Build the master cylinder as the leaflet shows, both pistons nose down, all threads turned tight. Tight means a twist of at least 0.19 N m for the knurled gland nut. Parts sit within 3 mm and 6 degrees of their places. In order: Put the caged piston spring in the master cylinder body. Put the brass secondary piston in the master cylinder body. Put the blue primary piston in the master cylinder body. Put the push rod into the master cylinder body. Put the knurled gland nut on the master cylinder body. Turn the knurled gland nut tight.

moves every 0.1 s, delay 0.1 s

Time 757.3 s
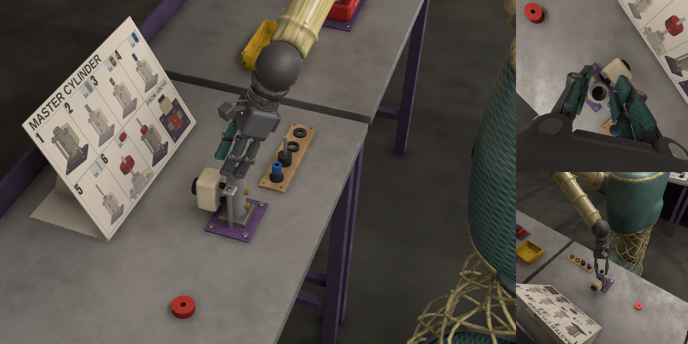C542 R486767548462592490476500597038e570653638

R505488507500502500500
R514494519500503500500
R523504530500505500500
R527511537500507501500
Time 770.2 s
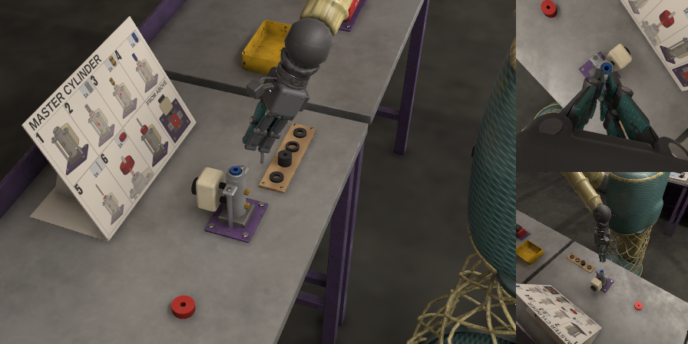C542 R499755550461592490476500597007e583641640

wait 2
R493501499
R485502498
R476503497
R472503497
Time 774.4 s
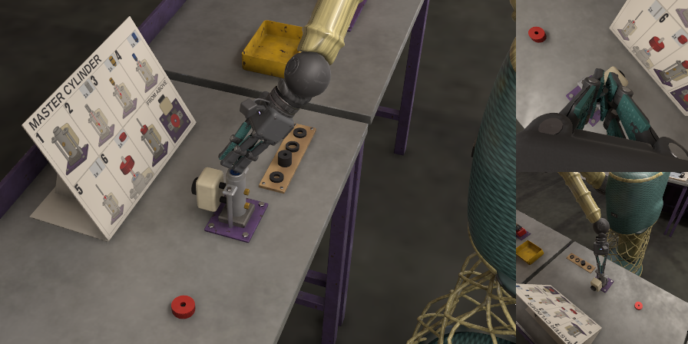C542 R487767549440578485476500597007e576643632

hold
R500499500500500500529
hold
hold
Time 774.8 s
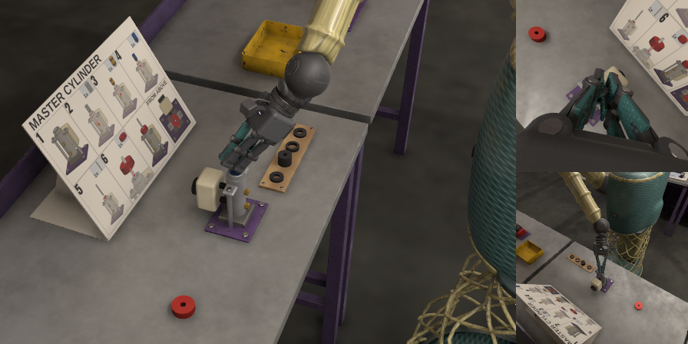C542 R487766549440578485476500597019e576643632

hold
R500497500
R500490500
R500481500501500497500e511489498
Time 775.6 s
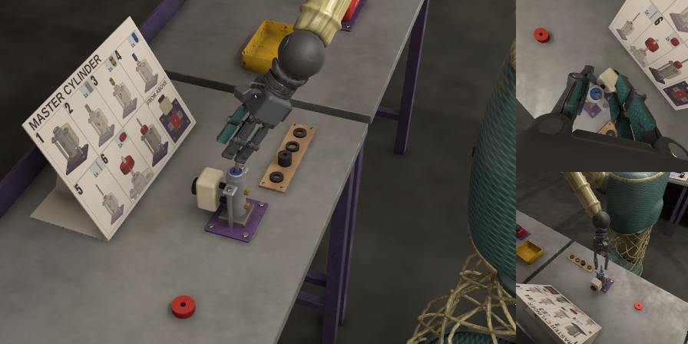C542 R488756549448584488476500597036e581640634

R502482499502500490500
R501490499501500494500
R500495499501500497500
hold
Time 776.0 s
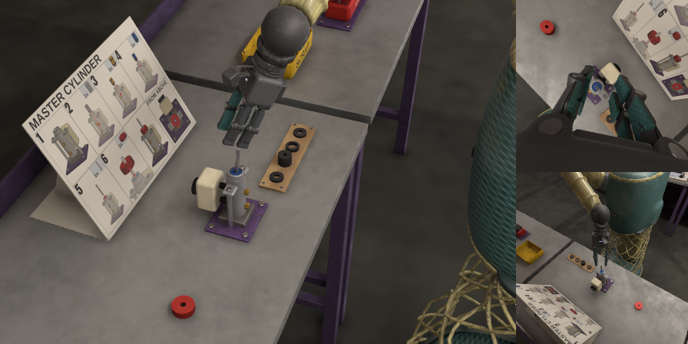C542 R488748549461592490476500597036e580643639

hold
hold
B500500503
B500500514
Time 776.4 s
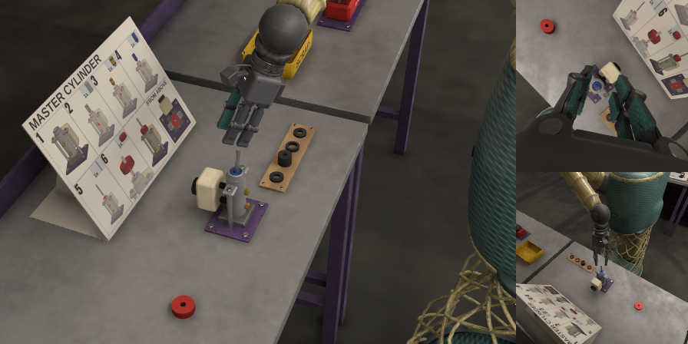C542 R488747549462592491476500597036e579643638

B500500531
R499501498 B500500546
R499501497 B500500553
B500500549
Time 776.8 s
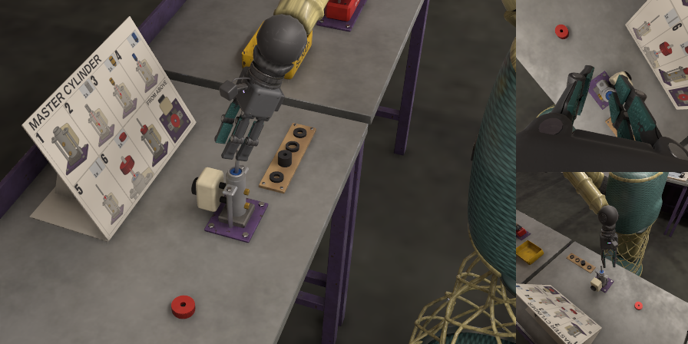C542 R487747535463592487468500595036e571643632

B500500537
R501499502 B500500518
hold
hold
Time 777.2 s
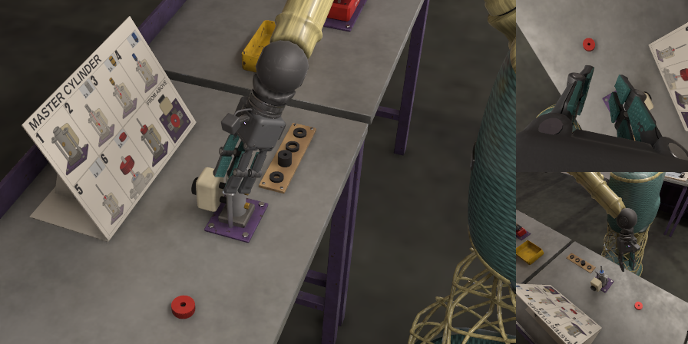C542 R488748516464592484457499590036e561643622

R500500501
hold
hold
hold
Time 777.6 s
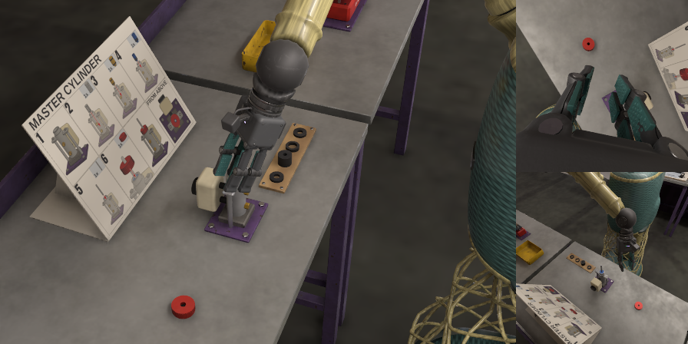C542 R488748517464592484457500591036e561643622

R498503497501497500500
R495506494502494499505
R492511490503489498500
R490514486503485498509
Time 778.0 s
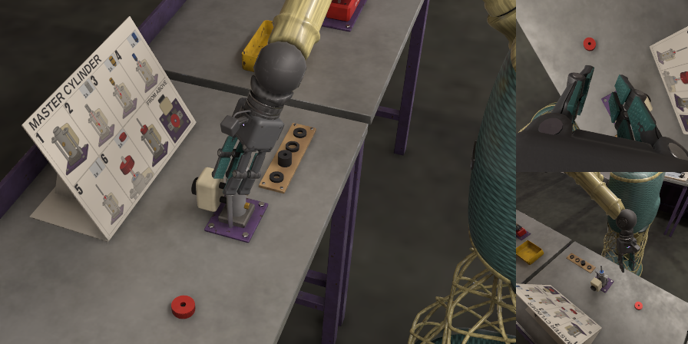C542 R487749515466593483452498587040e556648622

R489517484504483498500
R488517484505482497504
R487516484504482497500
R487517485504482498503
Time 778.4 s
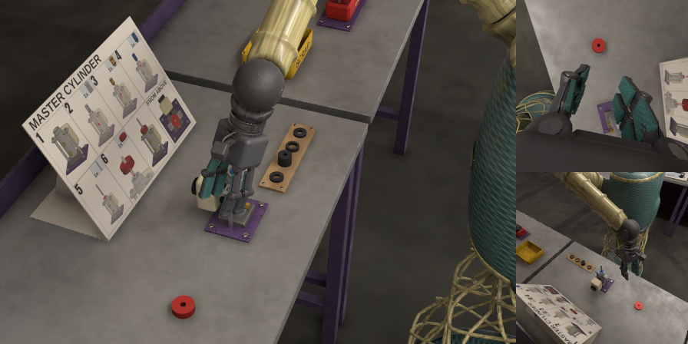C542 R482757508475595482430496571050e545661619

R488517485504482498500
R489516484505482498504
R489516484505482498500
R488516485504482498503
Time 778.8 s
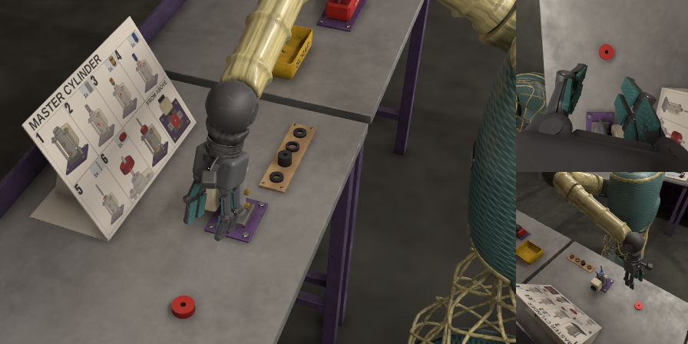C542 R477764501484597483413494549057e537673613

R488516485504482497500
R488517485505482497504
R489518484505482498500
R489518485504482499500
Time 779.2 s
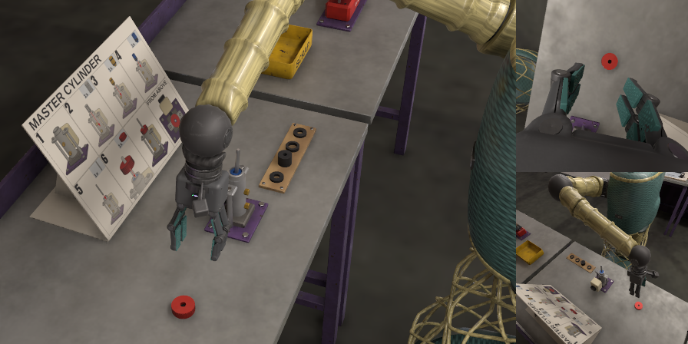C542 R471772495493599486403496522064e530685604

R489520488504482499503
R490522489505482499505
R492525490505482499500
R494527491505482500500
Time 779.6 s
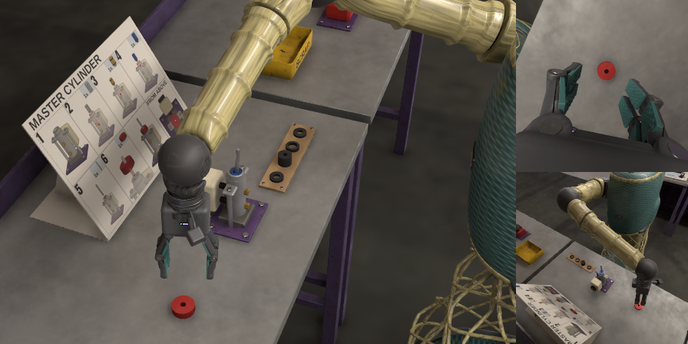C542 R467781489499600492400498494069e525696594

R495528494505483500500
R497527496504485500500e496516483
R498522497503488501500
R499514499502492501500
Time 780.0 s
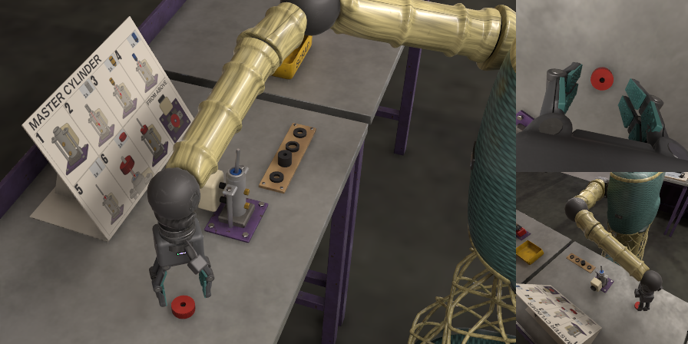C542 R465792487501600498404500471069e524703588

R500507501501496501500
hold
hold
hold
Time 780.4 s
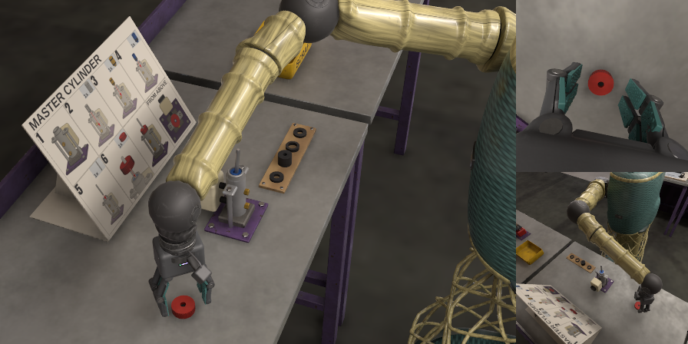C542 R464796487500600500407500464069e523705587

hold
R500506501500500500496
R500513502500500500491
R499517503
R499515503
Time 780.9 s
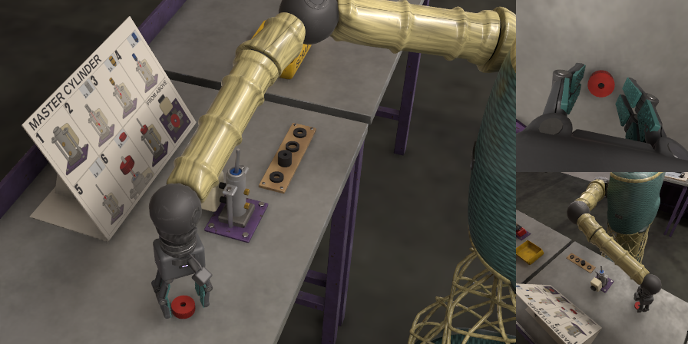C542 R464800487500600500407500464060e523707587

R500508502
hold
R500500500
R500500500500500500460
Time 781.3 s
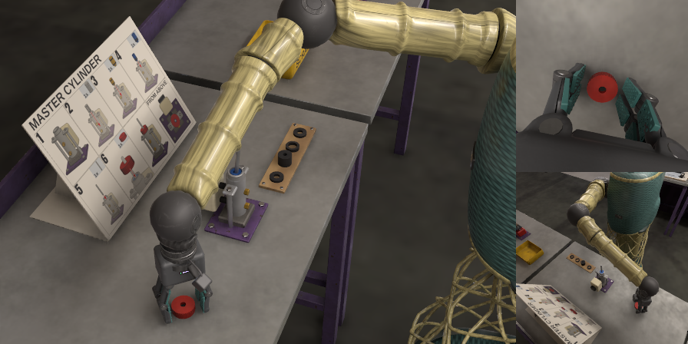C542 R464803488500600500407500464060e523708587

R500500500500500500460
R500500500500500500460
R500500500500500500460
hold
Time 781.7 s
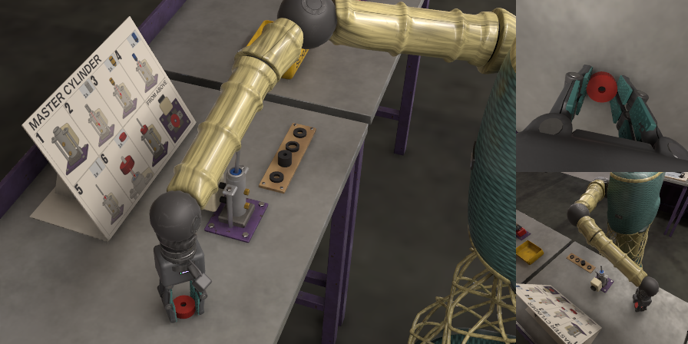C542 R464803488500600500407500464040e523708587

hold
R501495501500498500500
R501490502500494500500
R501482503500489500500
R502476504500486499500
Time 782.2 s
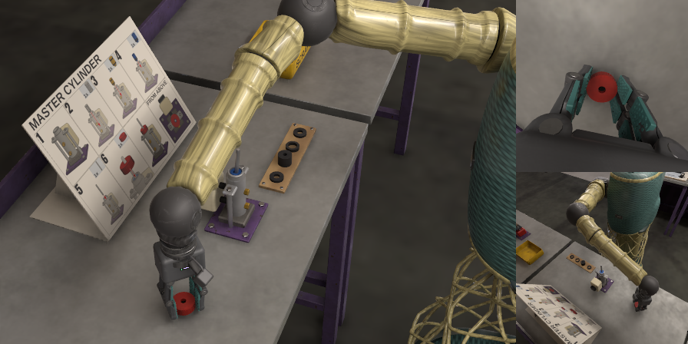C542 R464799489500600500410500455040e523707589

R503473505500484499500
R503472506500482500500
R502472506500482500500
R502474506501482500500
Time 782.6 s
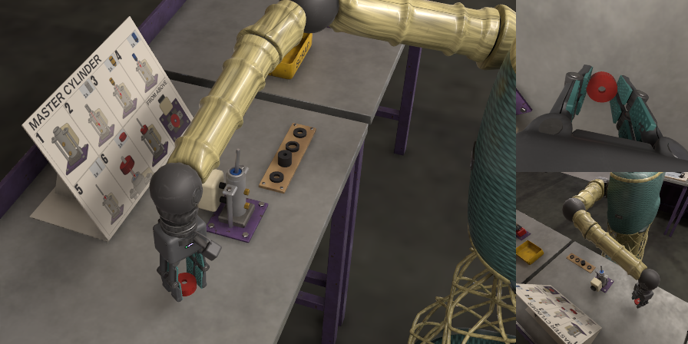C542 R465788491500600499423500436040e524703592

R503475507501482500500
R503476508500482500500
R504477510500482500500
R504479511500482500500
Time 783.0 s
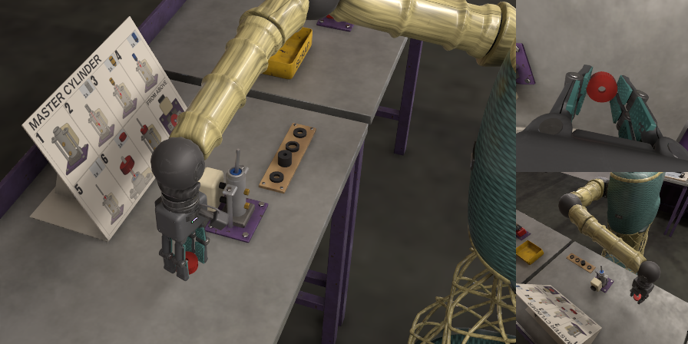C542 R467776495500600500447500415040e525697598

R504479511500482499500
R504480511500482499500e504489511
R504482512500482500500e504490512
R505483513501482500500e503495514
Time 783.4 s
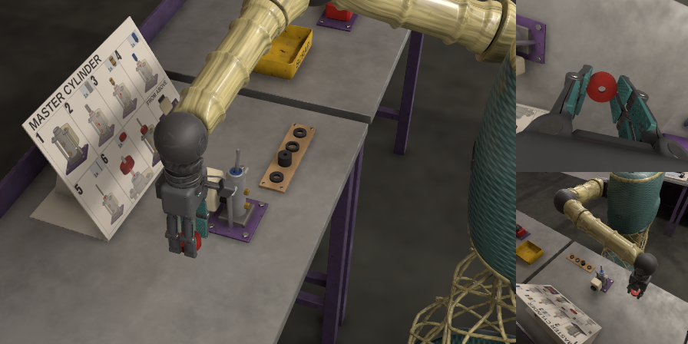C542 R468767500500600500472500404040e527693604

R506484514501482500500e503496516
R505485515500482500500e504494517
R506486516500482499500e504496518
R506487517500483499500
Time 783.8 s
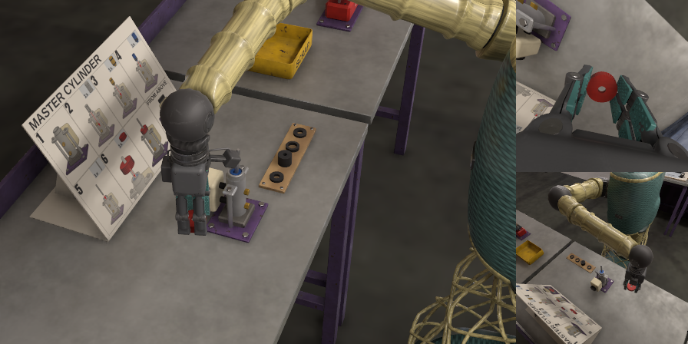C542 R471761506500600500497500400040e528692610

R506489518500482500500
R506490519500482500500
R508490519500482500500
R508491520501482500500
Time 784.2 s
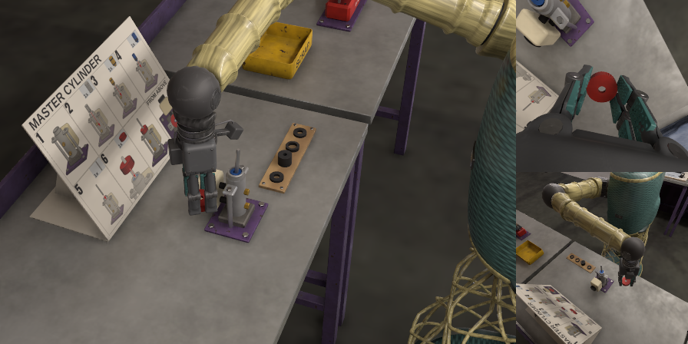C542 R474756515500600499528500404040e530691621

R508493521501482500500
R508494522500482499500
R508495524500482499500
R508496524500483500500
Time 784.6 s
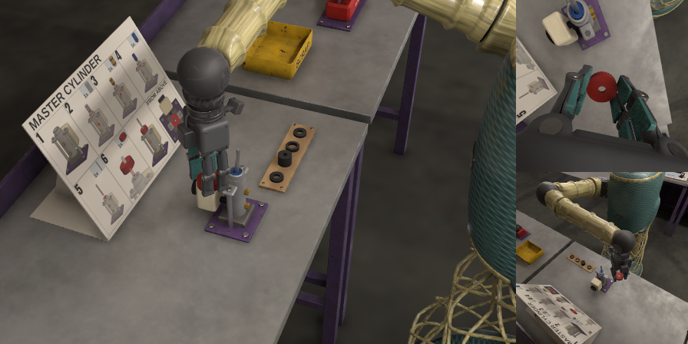C542 R477753524500600500550500414040e532691629

R508497523500484500500
R508498522501485500500
R507500517501488500500
R505500511500492499500
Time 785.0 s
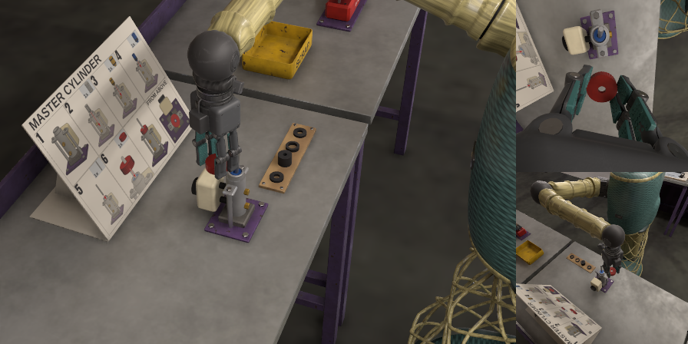C542 R480752534500600500570500428040e536692640

R502500505500496499500
hold
hold
hold
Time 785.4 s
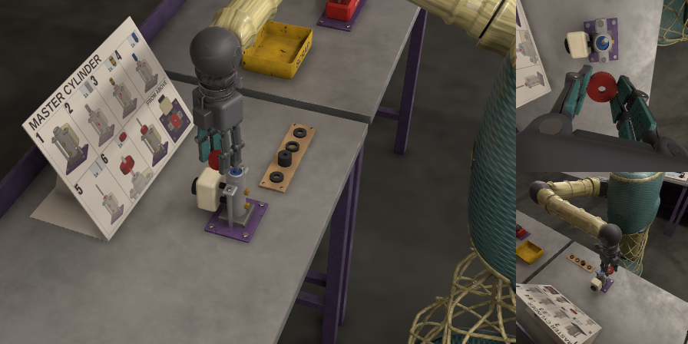C542 R481752536501600500573500432040e537693643

R504500507
R509501515
R514501523
R516502526
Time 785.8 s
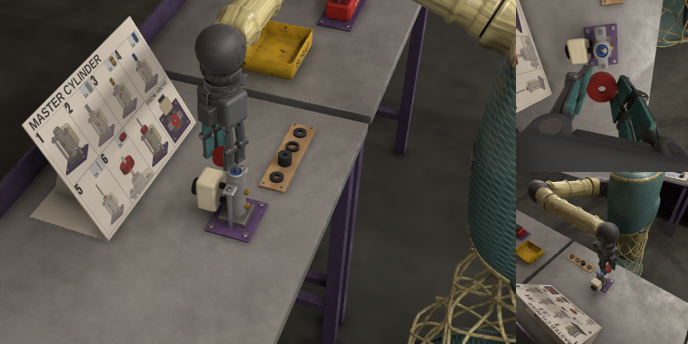C542 R485753542500600500573500432040e540693649

R514504522
R510507516
R505508508
R501509502
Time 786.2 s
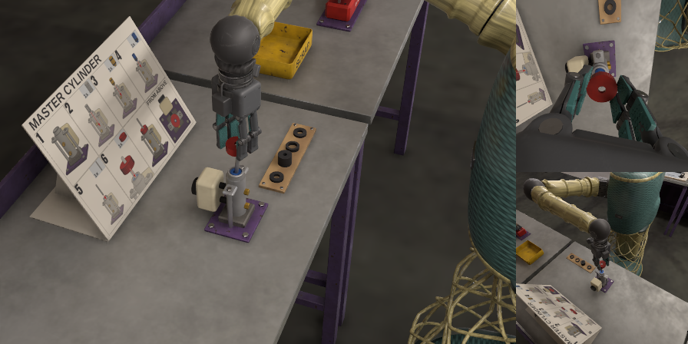C542 R489756549500600500573500432040e544694657

R500509500
R500508499
R500505499
hold
